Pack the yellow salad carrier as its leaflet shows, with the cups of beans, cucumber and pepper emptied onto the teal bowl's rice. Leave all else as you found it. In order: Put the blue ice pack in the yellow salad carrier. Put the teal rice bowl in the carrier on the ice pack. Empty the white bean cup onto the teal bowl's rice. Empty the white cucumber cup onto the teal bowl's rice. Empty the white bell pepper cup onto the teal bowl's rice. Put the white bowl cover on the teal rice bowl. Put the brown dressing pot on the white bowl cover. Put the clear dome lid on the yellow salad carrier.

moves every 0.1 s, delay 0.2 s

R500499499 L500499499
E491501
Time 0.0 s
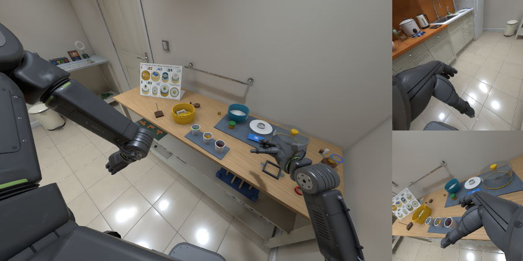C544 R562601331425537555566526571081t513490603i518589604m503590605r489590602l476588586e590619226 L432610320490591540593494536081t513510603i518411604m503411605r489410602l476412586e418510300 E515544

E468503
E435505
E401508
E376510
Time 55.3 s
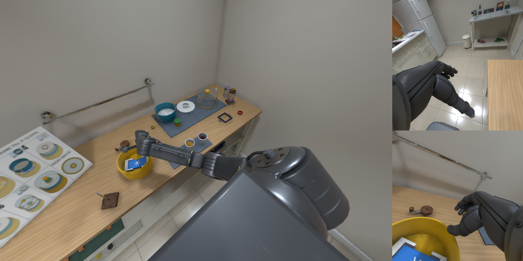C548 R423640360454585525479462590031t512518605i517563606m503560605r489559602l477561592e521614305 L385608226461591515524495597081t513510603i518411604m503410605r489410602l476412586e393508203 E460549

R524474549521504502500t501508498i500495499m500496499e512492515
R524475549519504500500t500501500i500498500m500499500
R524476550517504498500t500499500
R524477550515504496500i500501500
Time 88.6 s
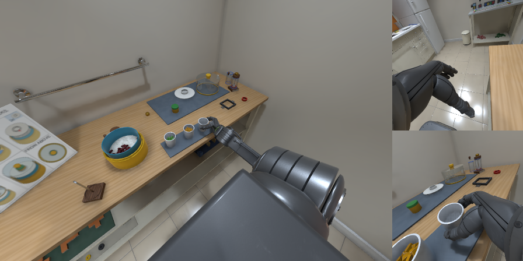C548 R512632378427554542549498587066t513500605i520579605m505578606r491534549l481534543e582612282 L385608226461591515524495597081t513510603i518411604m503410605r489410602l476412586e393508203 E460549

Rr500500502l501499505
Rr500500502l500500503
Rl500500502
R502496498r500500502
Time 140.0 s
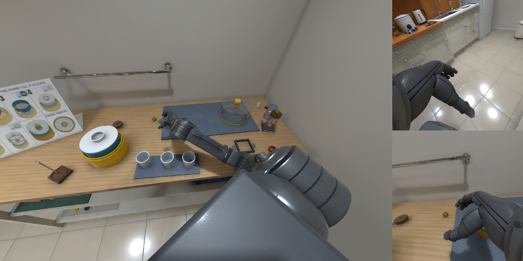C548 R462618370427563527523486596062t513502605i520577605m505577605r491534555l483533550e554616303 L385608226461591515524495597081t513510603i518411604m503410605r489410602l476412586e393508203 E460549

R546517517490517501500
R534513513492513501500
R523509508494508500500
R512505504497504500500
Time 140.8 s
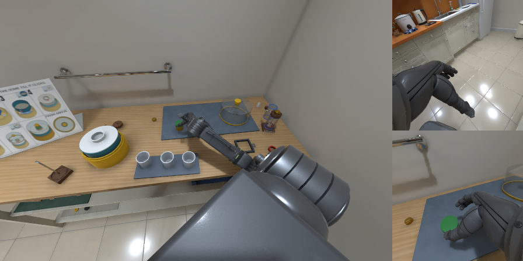C548 R482625378433566534546500589062t513502605i520577605m505577605r491534555l483533550e560616299 L385608226461591515524495597081t513510603i518411604m503410605r489410602l476412586e393508203 E460549

hold
hold
hold
R499500499
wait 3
R500499499
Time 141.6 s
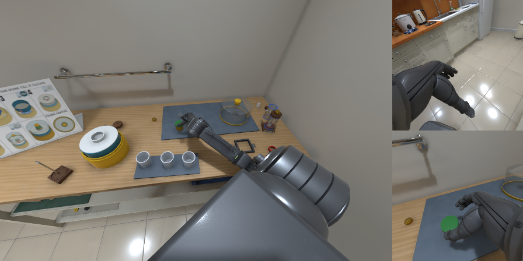C548 R481625378433566534546500589062t513502605i520577605m505577605r491534555l483533550e560616299 L385608226461591515524495597081t513510603i518411604m503410605r489410602l476412586e393508203 E460549

hold
R500500499
R499503500
R498506501t500502500i500498500m500497500
R495512502t500505500i500496500m500495500
R493518503i500495500m500495500
R492520504t500504500i500495500m500495500
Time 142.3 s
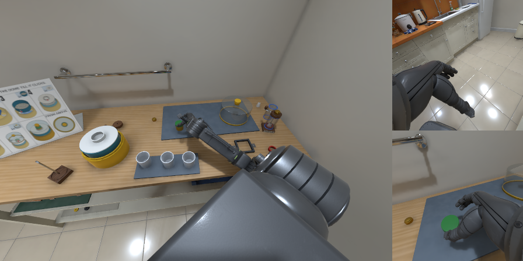C548 R480627378433566534545500589060t513503605i520576605m505575605r491534555l483533550e559617299 L385608226461591515524495597081t513510603i518411604m503410605r489410602l476412586e393508203 E460549

R493517504t500504500i500495500m500495500
R495512502t500504500i500495500m500495500
R497507501t500504500i500495500m500495500
Rt500504500i500495500m500495500
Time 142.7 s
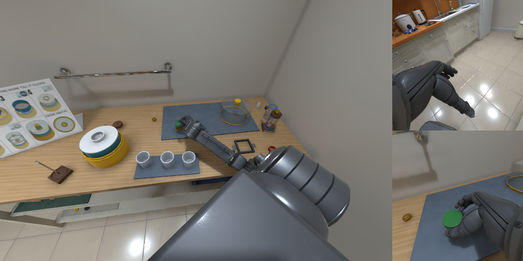C548 R478633380433566534546500589048t513508605i520569605m505569605r491534555l483533550e555618298 L385608226461591515524495597081t513510603i518411604m503410605r489410602l476412586e393508203 E460549

Rt500499500i500500499m500495500
Rt500505500i500498500m500499500
Rt500517497i499493499m500495498r500500498l500500498
Rt501528494i499488498m500490497
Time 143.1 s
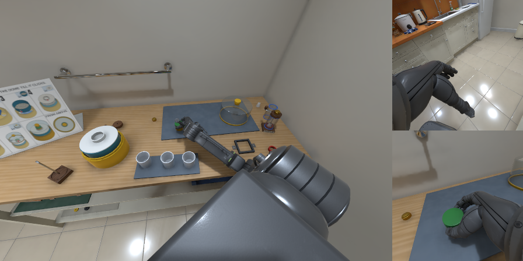C548 R477635380433566534545500589044t513509605i520566605m505565605r491534555l483533550e555619298 L385608226461591515524495597081t513510603i518411604m503410605r489410602l476412586e393508203 E460549

Rt501528494i499487498m500489497r500500497
Rt502528493i499485497m500486496l501500498
Rr500500498
Ri498485497r500500498l501500498
Rr500500498l500500498
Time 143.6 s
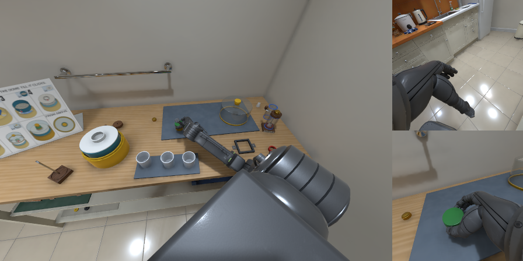C548 R477635380433566534545500589040t513512605i520565605m505564605r492534551l483533546e555619298 L385608226461591515524495597081t513510603i518411604m503410605r489410602l476412586e393508203 E460549

R501497500
R499493499r500500498l500500498
R496488498500499500500e500497507
R490483495500497500500
R484479492500495500500
R476475488500492500500r500501499l500501499
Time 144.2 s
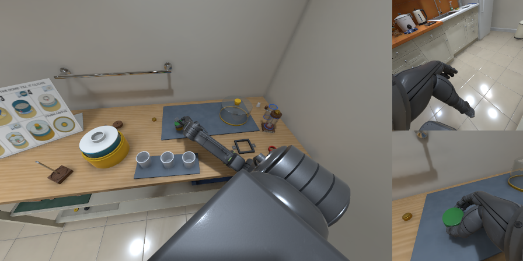C548 R476632380433566534545500589040t513512605i520565605m505564605r492534549l482533544e555618299 L385608226461591515524495597081t513510603i518411604m503410605r489410602l476412586e393508203 E460549

R467473484500490500500
R460473481500488500500
R454473479500486500500e476495516
R451474478500485501500r500501499l500501500e474494517
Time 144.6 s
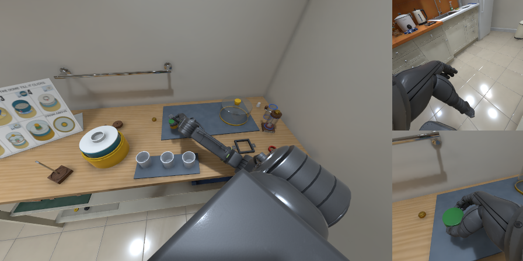C548 R465623374430566526535500594040t513512605i520565605m505564605r492534548l482534543e549617303 L385608226461591515524495597081t513510603i518411604m503410605r489410602l476412586e393508203 E460549

R449475477500484501500e471493516
R448477476500484501500e468492514
R448477476500484500500
R448478476500484500500
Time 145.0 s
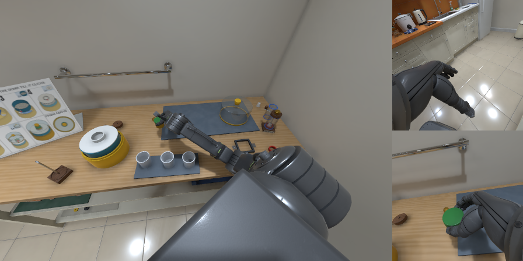C548 R449615367426566514519500598040t513512605i520565605m505564605r492535547l482535543e540614308 L385608226461591515524495597081t513510603i518411604m503410605r489410602l476412586e393508203 E460549

R447478476500484500500
R447479476500484501500
R447479476500484501500
R447480476500483501500e462482510
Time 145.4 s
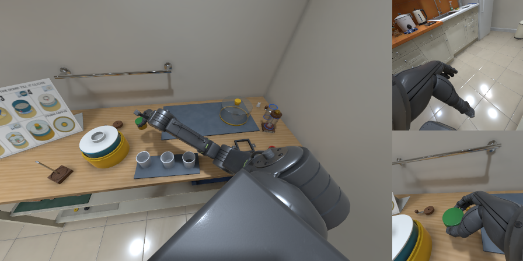C548 R430608359425566500500500600040t513512605i520565605m505564605r492535547l482535543e526611312 L385608226461591515524495597081t513510603i518411604m503410605r489410602l476412586e393508203 E460549

R446480475500483500500e462478510
R448483476500484500500e466473514
R449486477500485501500e469469516
R455492480500487501500e473470514
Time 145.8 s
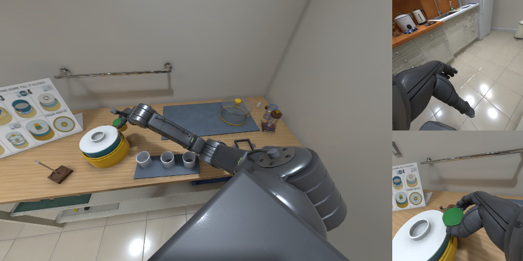C548 R411601350427566485480500598040t513512605i520565605m505564605r492535547l482535543e513604315 L385608226461591515524495597081t513510603i518411604m503410605r489410602l476412586e393508203 E460549

R463496483500489501500e475476507
R472499487500491500500
R481502491500493500500
R489503495
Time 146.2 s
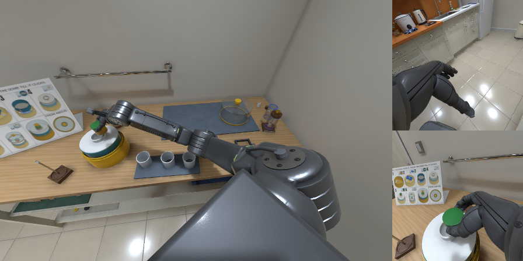C548 R395599342430566474465500594040t513512605i520565605m505564605r492535547l482535543e504595318 L385608225461591515524495597081t513510603i518411604m503410605r489410602l476412586e393508203 E460549

R495502497
R499501499
hold
R502500500
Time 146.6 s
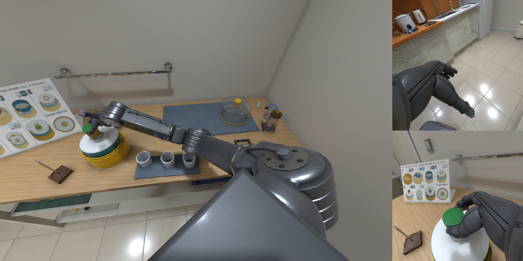C548 R391600340431566471461500592040t513512605i520565605m505564605r492535547l482535543e502594318 L385608225461591515524495597081t513510603i518411604m503410605r489410602l476412586e393508203 E460549

hold
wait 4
R503499500
hold
hold
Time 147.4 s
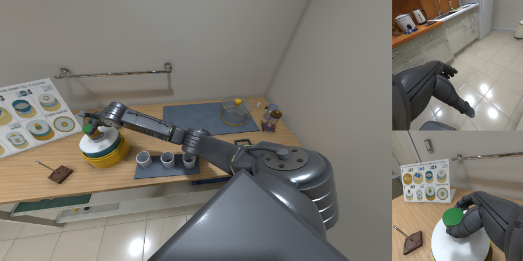C548 R391600340431566471461500592040t513512605i520565605m505564605r492535547l482535543e502594318 L385608225461591515524495597081t513510603i518411604m503410605r489410602l476412586e393508203 E460549

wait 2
R502500500
R502501501
R503505502499500501500
R503508502
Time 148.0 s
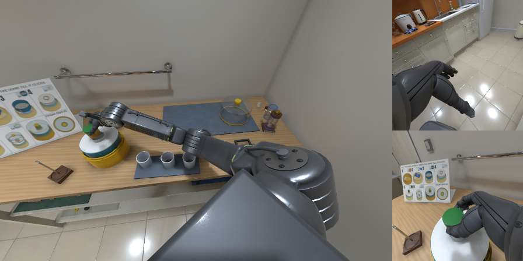C548 R391601341431566471461500592040t513512605i520565605m505564605r492535547l482535543e502594318 L385608225461591515524495597081t513510603i518411604m503410605r489410602l476412586e393508203 E460549

R503510502
R502511501
R502511500
R501510499t500521496i499489498m499490498r500501500
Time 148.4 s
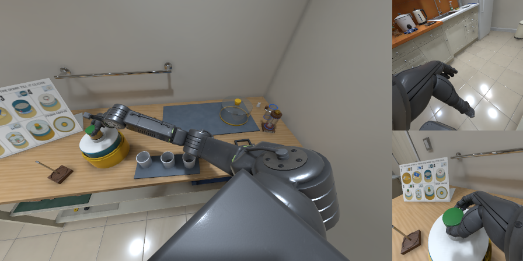C548 R392605342431565470461501592040t513512605i520565605m505564605r492535547l482535543e503596317 L385608225461591515524495597081t513510603i518411604m503410605r489410602l476412586e393508203 E460549

R501507499t500507499i500496499m500497499r500501500
R501505500t500499500i500501500m500501500r500499500
Rt501499500r500499500
Rt501499500i500502500m500502500
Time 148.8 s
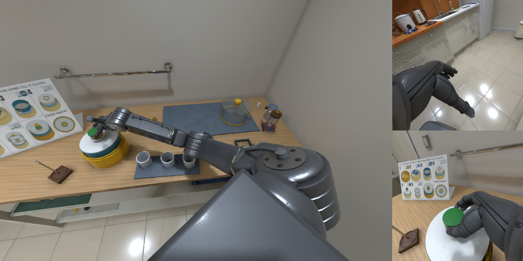C548 R391607341430565470461500592043t512510604i520566605m505565605r492536547l482535543e503597316 L385608225461591515524495597081t513510603i518411604m503410605r489410602l476412586e393508203 E460549

Rt500498500i500502500m500502500
Rt500495500i500506500m500505500r500500501l500500501
Rt500493500i500508500m500508500r500498502l500499503
Rt500495500i500505500r500499505l500499502
Rl501499504
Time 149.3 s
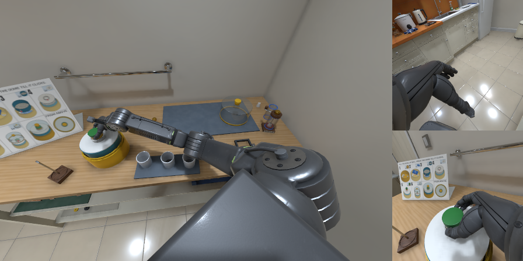C548 R391608342431565470461500592051t513506605i520571605m505570605r492535548l482535544e503597316 L385608226461591515524495597081t513510603i518411604m503410605r489410602l476412586e393508203 E460549

Rt499500500r500500503l500500503
hold
R502498499r500500502l500500501
R503496500r500500503l501499502
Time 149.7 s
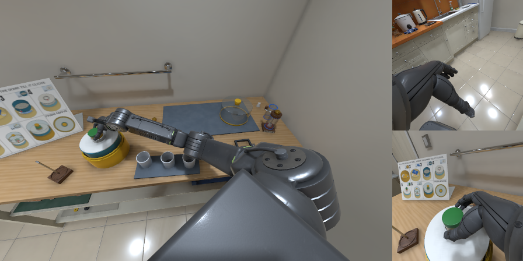C548 R391608342431565470461500592059t513503605i520575605m505575605r492534553l482534548e503597316 L385608225461591515524495597081t513510603i518411604m503410605r489410602l476412586e393508203 E460549

R505492501t500502500i500498500m500497500
R510486503500501500500t500504500i499497500m500498500
R518481506500502500500t501513500i499493500m500494500r499501499l500500499
R530480510501504501500t500502500i500498500m500499500r499500500l499500500
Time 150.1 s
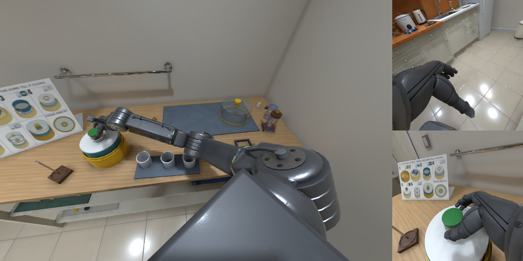C548 R392606342431565470461500592057t512504605i520574605m505573605r492533555l482533550e504597317 L385608225461591515524495597081t513510603i518411604m503410605r489410602l476412586e393508203 E460549

R541482514501506501500i500501500l500500501e532505513
R551485517502507502500l500500501
R558488520502509502500
R562491521503510501500
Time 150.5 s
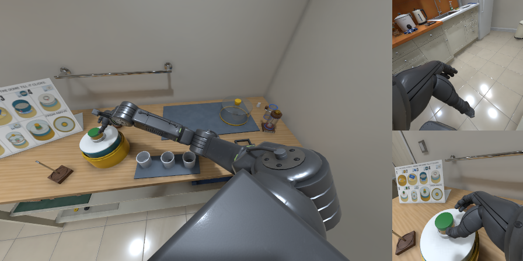C548 R403600346428565475466499594051t513508605i520571605m505572605r491534555l482533550e514598321 L385608225461591515524494597081t513510603i518411604m503410605r489410602l476412586e393508203 E460549

R563492521503510501500
R562493521503510500500e551503505
R562494521502510500500e551499504
R562495521502510499500e551497503
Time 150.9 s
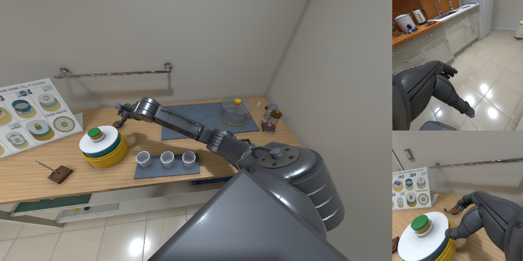C548 R426596354425565487479495598052t513507605i520572605m505572605r491533556l482533550e532602323 L385608226461591515524494597081t513510603i518411604m503410605r489410602l476412586e393508203 E460549

R562495521502511499500e550495500
R562496521502511498500e550492499
R562497521502511498500
R562498521501511498500
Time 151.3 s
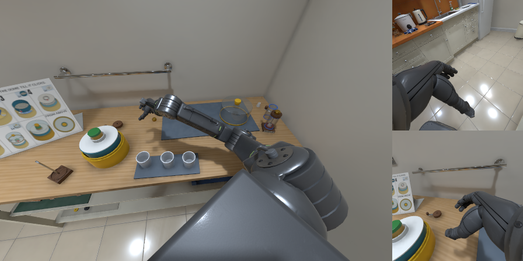C548 R445595361424565497490493599052t513507605i520572605m505572605r491533556l482533550e550600323 L385608226461591515524495597081t513510603i518411604m503410605r489410602l476412586e393508203 E460549

R562498521501511497500
R561498522501511497500
R561499522501511496500e548475492
R561500522500511496500
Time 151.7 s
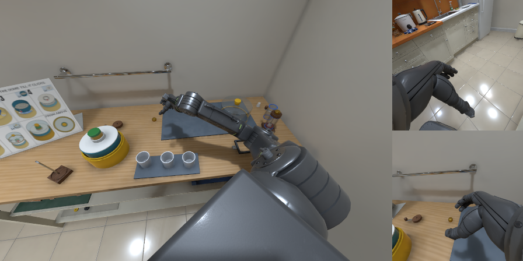C548 R467594369427567508503491600052t513507605i520572605m505572605r491533556l482533550e568595321 L385608226461591515524495597081t513510603i518411604m503410605r489410602l476412586e393508203 E460549

R562501521500511496500
R562501521499511496500
R561502521499511495500
R561503522499511495500
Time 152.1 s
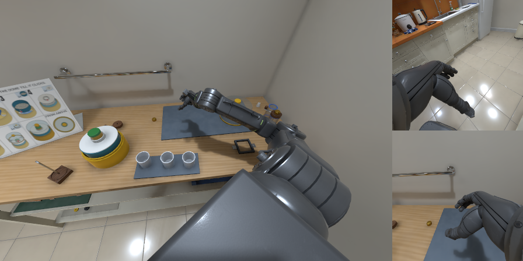C548 R491594378432571518517491598052t513507605i520572605m505572605r491533556l482533550e584585317 L385608226461591515524495597081t513510603i518411604m503410605r489410602l476412586e393508203 E460549

R561504522498511495500
R562505522498511495500
R562505522497512495500
R562506522497512495500
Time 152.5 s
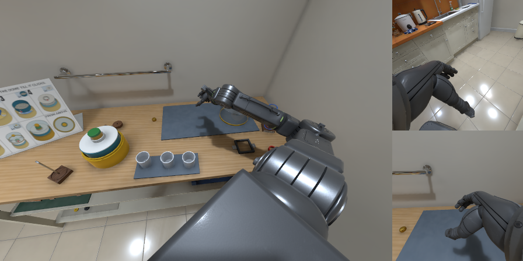C548 R509596385438574524527492596052t513507605i520572605m505572605r491533556l482533550e593581310 L385608226461591515524495597081t513510603i518411604m503410605r489410602l476412586e393508203 E460549

R562507521496512496500e509503485
R562508521496511496500e508500488
R562509521496511496500e507499491
R561509522495511496500e505498494
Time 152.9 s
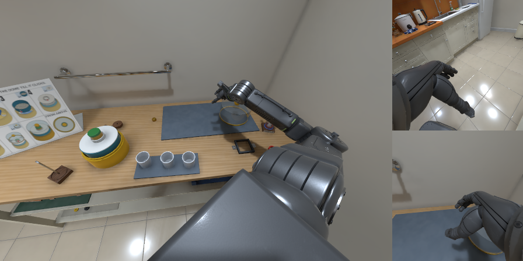C548 R531598393445578529539494592052t513507605i520572605m505572605r491533556l482533550e596582304 L385608226461591515524495597081t513510603i518411604m503410605r489410602l476412586e393508203 E460549

R561510522495512496500e503497498
R556509520495511497500e502495501
R550509517495509497500e501494503
R538506512496507498500e501495502
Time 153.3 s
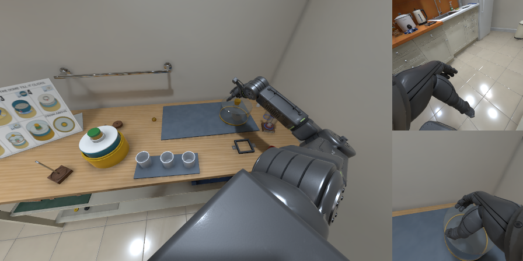C548 R552601401452582530550497586052t513507605i520572605m505572605r491533556l482533550e598581302 L385608226461591515524495597081t513510603i518411604m503410605r489410602l476412586e393508203 E460549

R526504508498505499500
R514502503
hold
hold
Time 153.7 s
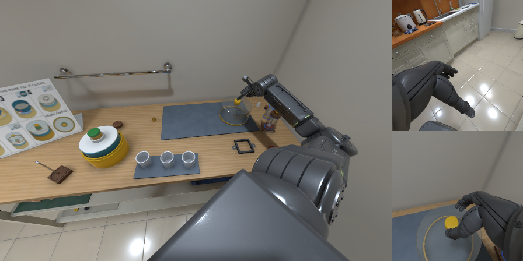C548 R564604406456584530557500582052t513507605i520572605m505572605r491533556l482533550e598580303 L385608226461591515524495597081t513510603i518411604m503410605r489410602l476412586e392508203 E460549

R500499499
hold
hold
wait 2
R499499498
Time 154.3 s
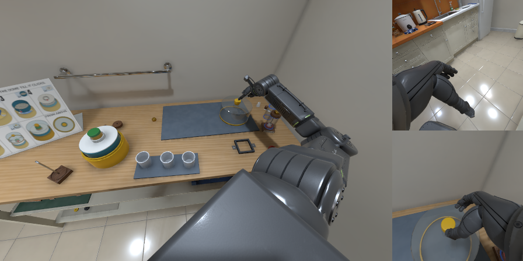C548 R565604406456585531557500582052t513507605i520572605m505572605r491533556l482533550e598580303 L385608226461591515524495597081t513510603i518411604m503410605r489410602l476412586e393508203 E460549

R498499497
hold
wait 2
R499502499
R498505500t500503500i500497500m500497500
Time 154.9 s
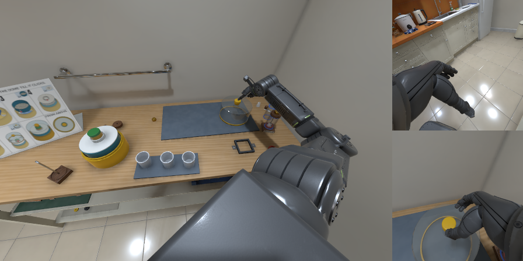C548 R565604406456585531557500582052t513507605i520572605m505572605r491533556l482533550e598580303 L385608226461591515524495597081t513510603i518411604m503410605r489410602l476412586e393508203 E460549

R495512501t500505500i500495500m500495500
R494517502500500499500t500505500i500495500
R494519502t500504500i500495500m500495500
R495517502t500504500i500495500m500495500
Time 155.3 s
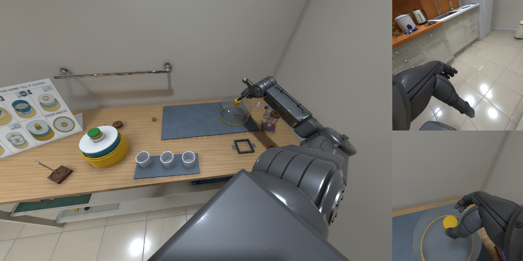C548 R563608407456585530557500582044t513511605i520568605m505568605r491533556l482533550e597581304 L385608226461591515524495597081t513510603i518411604m503410605r489410602l476412586e393508203 E460549

R497512501t500504500i500495500m500495500
R498507500t500504500i500495500m500496500
Rt500504500i500496500m500496500
R499501498t500504500i500501500m500501500
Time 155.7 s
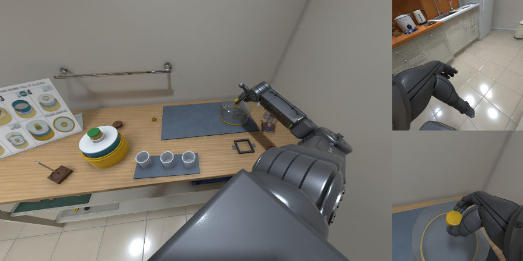C548 R562613408457585530557500582034t513515605i520562605m505562605r491533556l482533550e596581304 L385608226461591515524495597081t513510603i518411604m503410605r489410602l476412586e393508203 E460549

R499500498t500501500i500499500m501500500
Rt501518496i499490498m500491498r500500499l500500499
Rt503534487i498481495m499482494r500500497l501500498
Rt505543477i497475491m499476489
Rt505542478m499477490l501500498
Rt505543477i498474491m499476490r500500498l501500498
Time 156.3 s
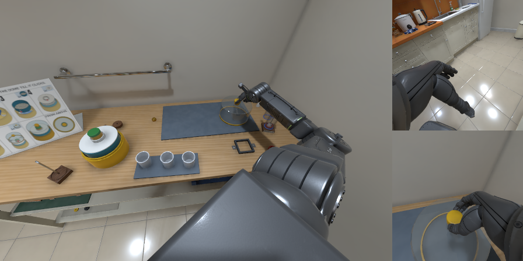C548 R562613408457585530557499582029t513520604i519560605m505561605r491533553l482533548e596582304 L385608226461591515524495597081t513510603i518411604m503410605r489410602l476412586e393508203 E460549

R500498499r500500498e501496501
R500495499r500500498l500500498
R496491499
R491486499500499501500t507543476i494478491r500500498l500500498
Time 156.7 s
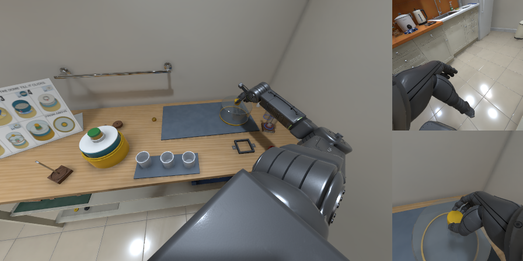C548 R562613408457585530557499582026t511520604i523557605m501561605r492533551l482533546e597581304 L385608226461591515524495597081t513510603i518411604m503410605r489410602l476412586e393508203 E460549

R481482500501498500500i494484493m504474487r500501498
R472479501501496500500
R460477501502495500500t506535483i496485494m505476489r500501498l500501498
R450476501502493500500t502530487i497484494m506477490e494476522
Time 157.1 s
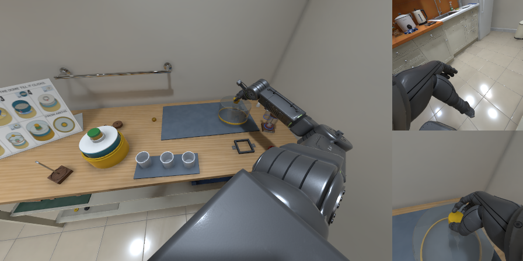C548 R556608408456585530555499583024t514523604i521556605m498562605r492534549l482533545e596579307 L385608226461591515524495597081t513510603i518411604m503410605r489410602l476412586e392508203 E460549

R442477500503492500500t501533484i497482493m506476489r500501499e491469527
R437478500503491501500t501537481i496479492m505473487r500501499l500501500e488461530
R437479498502491501500t502539479i495479491m504472486l500501500e482477528
R438479497502491501500r500501499e474504524
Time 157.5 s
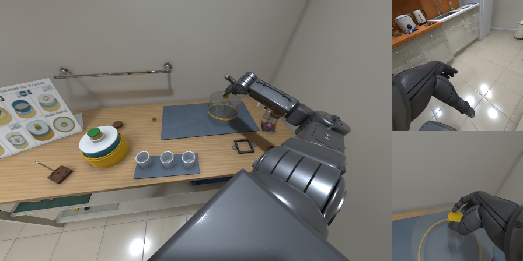C548 R537601409454584529548496588024t515522604i522556605m501562605r492535548l482534543e593569315 L385608226461591515524495597081t513510603i518411604m503410605r489410602l476412586e393508203 E460549

R437480496502490501500m501472486e466527521
R434480494503489501500e459531522
R432480492503489501500
R433480490502490501500
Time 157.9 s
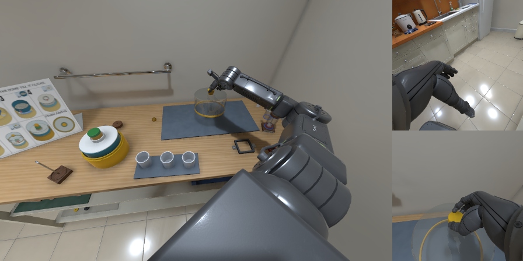C548 R515594408450583525538495592024t514522604i521556605m502562605r492536547l481535543e582574324 L385608226461591515524495597081t513510603i518411604m503410605r489410602l476412586e393508203 E460549

R433480488502490501500
R435481486502489501500
R436482484502489501500
R437483482501489501500
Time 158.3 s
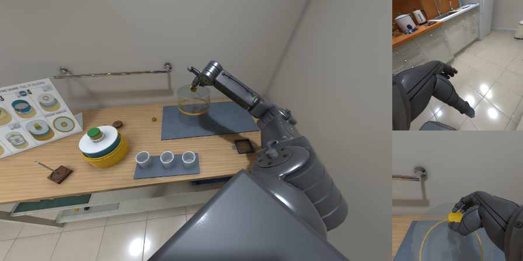C548 R491588404447582521526493596024t514522604i521556605m502562605r492536547l481535543e566581330 L385608225461591515524495597081t513510603i518411604m503410605r489410602l476412586e393508203 E460549

R437483480501489501500t502539479e456499513
R437484478500489501500e460490513
R438485476500489501500e462486512
R439485474500489501500e463484511
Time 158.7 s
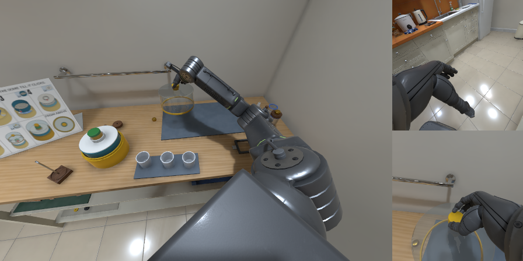C548 R469582398444582514513492599024t513522604i521555605m502562605r492536547l481535543e551581335 L385608225461591515524495597081t513510603i518411604m503410605r489410602l476412586e393508203 E460549

R441486472500489500500e462484509
R442486470500489500500e462483507
R443486468499489500500e461482505
R443486465499489500500e461480503
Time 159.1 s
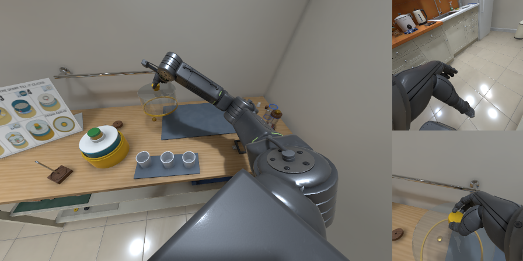C548 R447578389443582506500492600024t512522604i521555605m502562605r492536547l481535543e538575338 L385608225461591515524495597081t513510603i518411604m503410605r489410602l476412586e393508203 E460549

R445486464499490500500e461480501
R446486462499490499500e460480498
R448487460499489499500e461478497
R449488457498489499500e460479494
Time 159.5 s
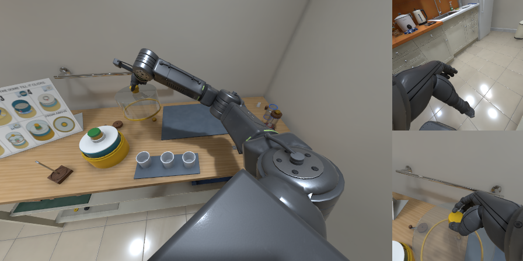C548 R427574376444582498487494599024t512522604i521555605m502562605r492536547l481535543e524568339 L385608225461591515524495597081t513510603i518411604m503410605r489410602l476412586e393508203 E460549

R451490456498489499500
R452492454498489498500
R455497453498489498500
R457501453499490498500
